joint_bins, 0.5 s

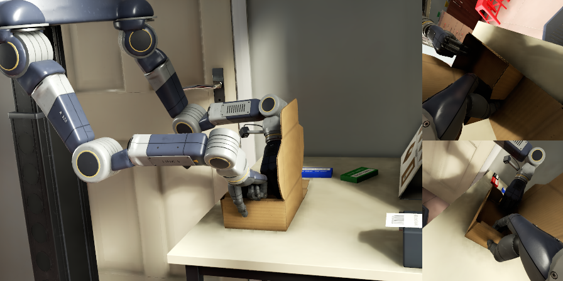R joints -6 39 -4 53 47 -89 -89, 515 -6 44, 1 14 -99, -15 98 14, 2, tips 18 45 119, 25 62 124, 7 63 124, -9 40 49, -22 42 51. L joints 47 30 -51 77 51 -81 -91, 502 220 21, 26 16 -95, -6 99 14, 0, tips 17 -39 124, 21 -53 126, 3 -49 122, -10 -40 66, -22 -39 60. Torso joints 587. Base. Camera 1125 -1115 498, -52 83 -21, 85 51 -7

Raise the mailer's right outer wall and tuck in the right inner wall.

131 128 133 127 137 124 121 0 128 127 129 130 140 131 129 140 132 128 128 128 128 128 128 128 128 128 129 127 128 128 1 128 128 128 128 128 128 128 129 128 128 128 128 128 128 128 128 128 128 128
